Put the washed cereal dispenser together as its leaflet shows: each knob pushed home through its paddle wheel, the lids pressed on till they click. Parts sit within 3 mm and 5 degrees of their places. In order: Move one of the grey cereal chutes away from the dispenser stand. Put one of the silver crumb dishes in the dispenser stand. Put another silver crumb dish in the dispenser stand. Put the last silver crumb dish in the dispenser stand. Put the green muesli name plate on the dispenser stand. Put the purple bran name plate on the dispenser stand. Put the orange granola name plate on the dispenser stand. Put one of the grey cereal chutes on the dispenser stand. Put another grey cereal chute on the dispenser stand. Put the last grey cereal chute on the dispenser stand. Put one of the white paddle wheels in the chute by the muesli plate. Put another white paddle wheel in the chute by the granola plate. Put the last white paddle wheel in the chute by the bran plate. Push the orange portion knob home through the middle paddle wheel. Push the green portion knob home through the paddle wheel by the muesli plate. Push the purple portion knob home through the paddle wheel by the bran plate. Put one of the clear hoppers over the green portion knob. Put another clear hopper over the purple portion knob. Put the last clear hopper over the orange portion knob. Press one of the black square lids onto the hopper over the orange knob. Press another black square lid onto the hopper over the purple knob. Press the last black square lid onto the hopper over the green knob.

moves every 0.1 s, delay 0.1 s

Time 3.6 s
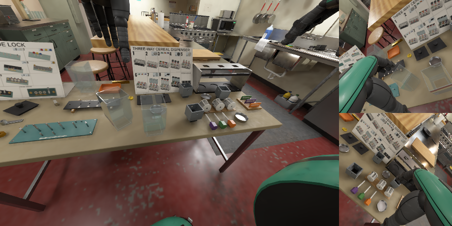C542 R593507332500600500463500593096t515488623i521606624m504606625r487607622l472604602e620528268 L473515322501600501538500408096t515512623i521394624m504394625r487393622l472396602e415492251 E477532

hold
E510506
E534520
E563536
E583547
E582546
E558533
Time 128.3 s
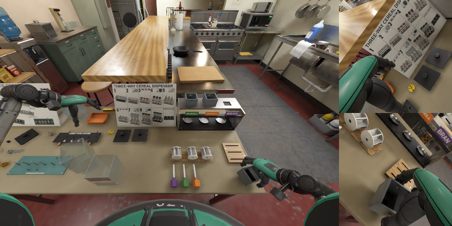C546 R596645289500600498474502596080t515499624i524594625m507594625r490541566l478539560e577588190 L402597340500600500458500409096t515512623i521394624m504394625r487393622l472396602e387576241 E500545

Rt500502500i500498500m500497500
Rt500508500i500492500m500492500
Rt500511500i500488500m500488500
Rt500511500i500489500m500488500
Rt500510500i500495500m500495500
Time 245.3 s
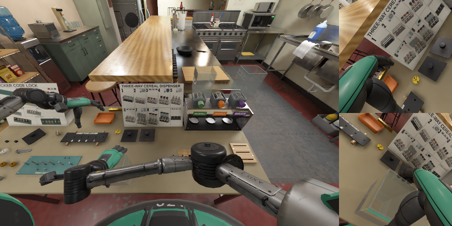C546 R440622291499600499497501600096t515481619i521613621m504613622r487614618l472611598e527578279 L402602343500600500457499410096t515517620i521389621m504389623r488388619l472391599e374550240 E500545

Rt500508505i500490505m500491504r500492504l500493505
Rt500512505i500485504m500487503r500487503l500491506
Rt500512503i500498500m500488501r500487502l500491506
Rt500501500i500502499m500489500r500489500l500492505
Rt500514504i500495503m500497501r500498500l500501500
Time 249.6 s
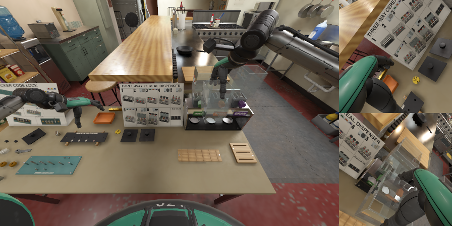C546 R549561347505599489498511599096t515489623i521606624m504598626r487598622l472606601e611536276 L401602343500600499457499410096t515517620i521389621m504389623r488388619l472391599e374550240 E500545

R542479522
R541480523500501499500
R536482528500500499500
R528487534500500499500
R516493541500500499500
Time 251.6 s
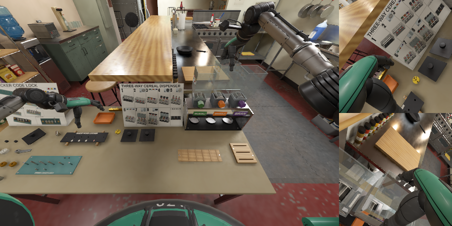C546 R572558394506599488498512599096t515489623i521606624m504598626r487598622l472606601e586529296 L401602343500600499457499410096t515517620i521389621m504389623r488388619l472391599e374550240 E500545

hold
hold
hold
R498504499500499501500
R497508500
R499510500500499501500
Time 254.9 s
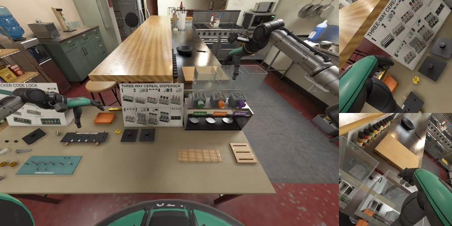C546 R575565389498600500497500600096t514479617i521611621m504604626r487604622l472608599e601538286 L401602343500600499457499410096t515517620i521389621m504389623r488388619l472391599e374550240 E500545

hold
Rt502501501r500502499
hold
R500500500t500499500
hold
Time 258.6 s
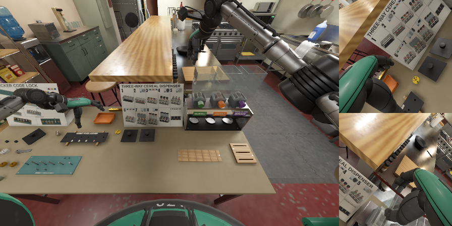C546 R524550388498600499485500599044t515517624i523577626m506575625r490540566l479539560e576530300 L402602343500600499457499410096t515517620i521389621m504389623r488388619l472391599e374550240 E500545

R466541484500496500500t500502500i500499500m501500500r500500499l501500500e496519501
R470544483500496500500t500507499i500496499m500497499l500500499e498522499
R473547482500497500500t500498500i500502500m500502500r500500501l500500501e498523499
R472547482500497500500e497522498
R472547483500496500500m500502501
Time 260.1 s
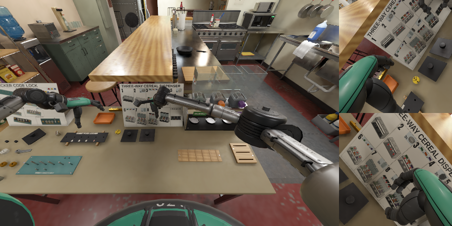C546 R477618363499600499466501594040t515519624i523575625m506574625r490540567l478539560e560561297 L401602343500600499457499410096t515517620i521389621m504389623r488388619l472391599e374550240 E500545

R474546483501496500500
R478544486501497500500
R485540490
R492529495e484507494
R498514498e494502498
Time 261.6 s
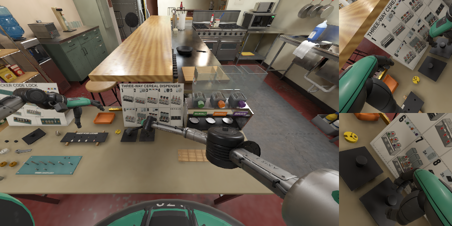C546 R462652355499600499461501592040t515519624i523575625m506574625r490540567l478539560e538573288 L402602343500600499457499410096t515517620i521389621m504389623r488388619l472391599e374550240 E500545

hold
hold
R500500500t500503500i500498500m500497500
Rt500505500i500496500m500495500
Ri500496500m500495500
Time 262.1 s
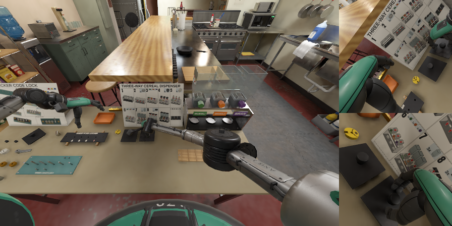C546 R461655355499600499461501592039t515520624i523574625m506574625r490540567l478539560e536573287 L402602343500600499457499410096t515517620i521389621m504389623r488388619l472391599e374550240 E500545

Rt500504500i500496500m500495500
Rt500503500i500496500m500495500
Rt500503500i500496500m500495500
Rt500503500i500496500m500494500
Rt500503500i500496500m500494500
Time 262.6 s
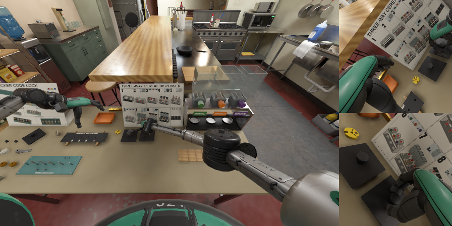C546 R461655355499600499461501592025t515526624i523567625m506565626r490540567l478539560e536573287 L402602343500600499457499410096t515517620i521389621m504389623r488388619l472391599e374550240 E500545

Rt499499500i500496500m500499499
Ri500496500m500500499
Ri500496500
Ri500495500
Rt500505499i500499499m500498499r500500499l500500499
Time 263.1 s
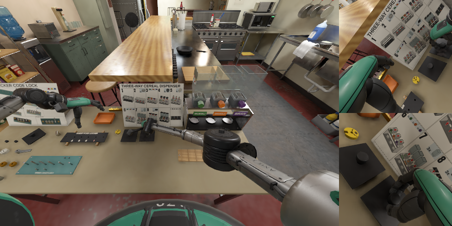C546 R461655355499600499461501592022t515525624i524562625m506563625r490540567l478539560e536573287 L402602343500600499457499410096t515517620i521389621m504389623r488388619l472391599e374550240 E500545

Rt501510498i500499499m500496499r500500497l500500498
Rt501512498i499498499m500496499l501500497
Rt501508499m500497499r500500497l501501497
Ri499495499m500496499r500500497
Rr500500497l501500498
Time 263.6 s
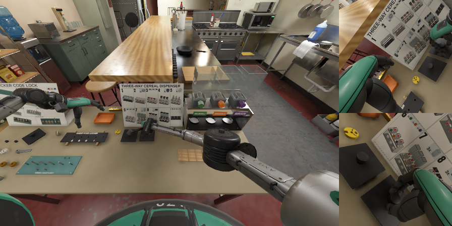C546 R461655355499600499461501592020t515528624i523562625m506562625r490540563l479539557e536573287 L401602343500600499457499410096t515517620i521389621m504389623r488388619l472391599e374550240 E500545

Rm500496498r500500497l500500498
hold
Rr500501497l500501498
hold
R501500500
Ri500496499r500501498l500501498
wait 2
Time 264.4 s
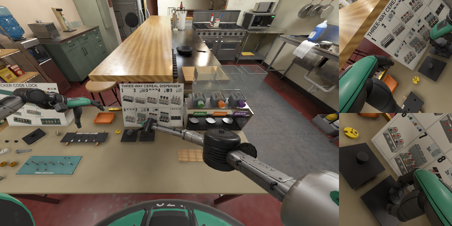C546 R461655355499600499461501592019t515527624i524561626m507562625r490541557l478541552e536573287 L401602343500600499457499410096t515517620i521389621m504389623r488388619l472391599e374550240 E500545

R500488500r499501499
R501474500
R506462502
R513457504t501510498m499496499r500501500e530486515
R521453506t501511497i499495498e535482516
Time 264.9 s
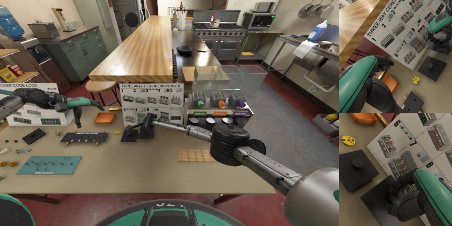C546 R463644355499600499461500592019t515527625i524561625m507562625r490542556l478542551e542571290 L402602343500600499457499410096t515517620i521389621m504389623r488388619l472391599e374550240 E500545

R526451507m500495498
R529450508
R529449508498500499500
R528449508
R528449508
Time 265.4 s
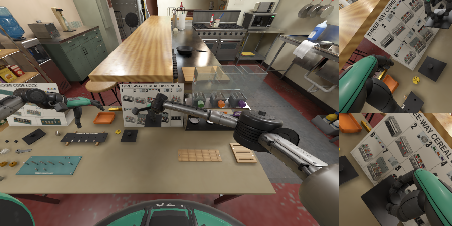C546 R476619359500600499461501592019t515528624i524561625m507561625r490543556l478542551e560563296 L401602343500600499457499410096t515517620i521389621m504389623r488388619l472391599e374550240 E500545

R529449509e527476505
R529449509
R529449509
R528449508
R528449508499500500500
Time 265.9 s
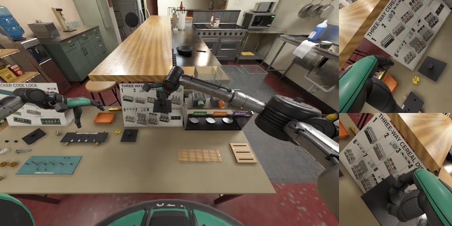C546 R491594363500600498461501592019t515528624i524561625m507561625r490543556l478542551e573552298 L401602343500600499457499410096t515517620i521389621m504389623r488388619l472391599e374550240 E500545

R528449508
R528450509e514475500
R528450509499500499500
R529449508
R529450508499500500500
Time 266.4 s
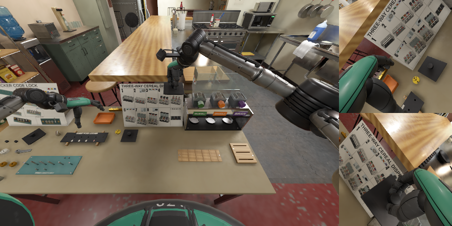C546 R505568368500600497461503592019t515528624i524561625m507561625r490543556l478542551e582541297 L401602343500600499457499410096t515517620i521389621m504389623r488388619l472391599e374550240 E500545

R532453509
R536457511
R543465512
R548474514499500499500
R552485515e515490492
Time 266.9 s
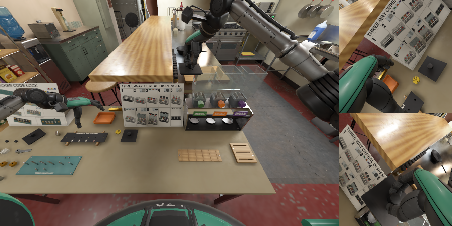C546 R524547373500600497461503592019t515528624i524561625m507561625r490543556l478542551e587532296 L402602343500600499457499410096t515517620i521389621m504389623r488388619l472391599e374550240 E500545

R554492515
R556497515
R555499515
R555500516
R555500516499501500500
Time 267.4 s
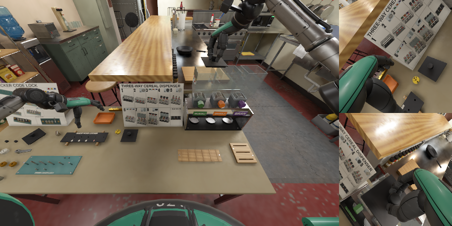C546 R552544381501600496460504592019t515528624i524561625m507561625r490543556l478542551e594529292 L401602343500600499457499410096t515517620i521389621m504389623r488388619l472391599e374550240 E500545

R554500515
R550502514500500499500
R536511512
R520518510
R507514506
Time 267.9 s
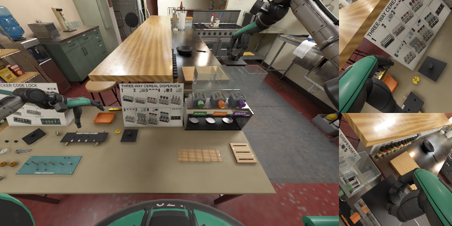C546 R575547388501600495461505592019t515528624i524561625m507561625r490543556l478542551e594527291 L401602343500600500457499410096t515517620i521389621m504389623r488388619l472391599e374550240 E500545

R502505502
hold
hold
hold
hold
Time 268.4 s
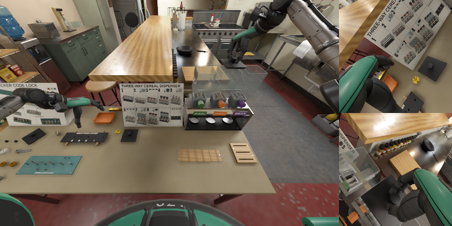C546 R576549389501600495461505592019t515528624i524561625m507561625r490543556l478542551e594529292 L401602343500600499457499410096t515517620i521389621m504389623r488388619l472391599e374550240 E500545

R499504500
R497507501499500500500
R497509501
R497509501499500499500t501508498i499497499m500497499
R499509500
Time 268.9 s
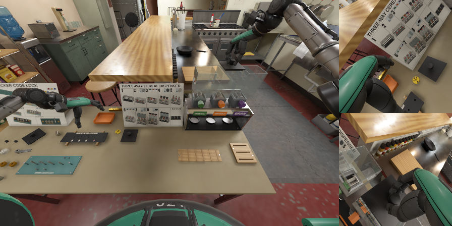C546 R575552389501600494461506592019t515528624i524561625m507561625r490543556l478542551e593530292 L401602343500600499457499410096t515517620i521389621m504389623r488388619l472391599e374550240 E500545

R499507500
R500506499
R500505499e503500499
Re503498498
R500501500
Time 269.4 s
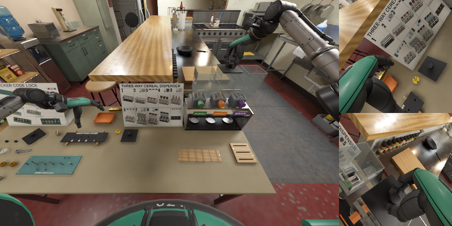C546 R575556389502600494461507592019t516527624i524561625m507562625r490543556l478542551e594531292 L401602343500600499457499410096t515517620i521389621m504389623r488388619l472391599e374550240 E500545

hold
hold
R500505500t500510498i499495499m499496499
R500510500t501518494i498491497m499492497r500500501l500500501
R501515500t503528490i498487496m499488495
R501518500
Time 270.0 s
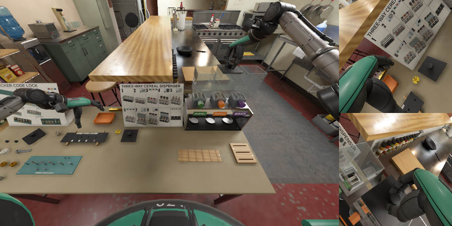C546 R575557390502600495461506592018t515527624i523561625m506560625r490543556l478542551e595531292 L402602344500600500457499410096t515517620i521389621m504389623r488388619l472391599e374550241 E500545

R502518500t503528490m500488495r500500499l501500499
R502516500m500489495
R502510500
R502502500
R501498500
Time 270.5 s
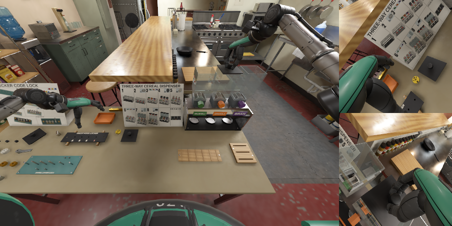C546 R575557390501600496461504592016t515528624i523560624m506559624r490543556l478542551e595532292 L402602344500600500457500410096t515517620i521389621m504389623r488388619l472391599e374550241 E500545

R501496500
Rt502525491i498489496m499490495r500501499
R500496499t502519494i498491497m499492496
Rt502522492i498490496m499490495
Rt502525492i498488496m499489495
